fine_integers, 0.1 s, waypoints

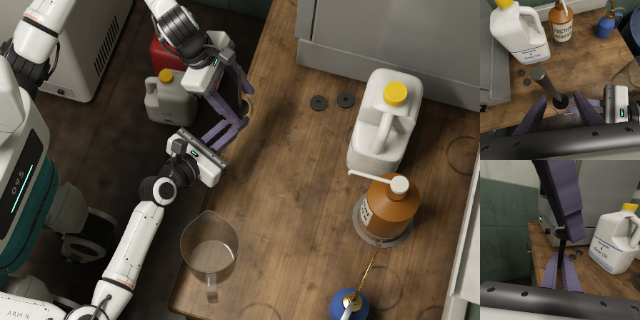R 483 321 129, 39 88 -26, 92 -40 0, 11. L 486 321 210, 47 -5 -88, -10 -100 0, 64. Camera 716 -372 1702, -12 36 -93, 95 30 -1
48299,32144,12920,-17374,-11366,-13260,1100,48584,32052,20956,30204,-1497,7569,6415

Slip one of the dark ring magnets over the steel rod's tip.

48317,32134,12978,-17386,-11329,-13256,65,47683,32124,21461,30219,-1502,7550,6415
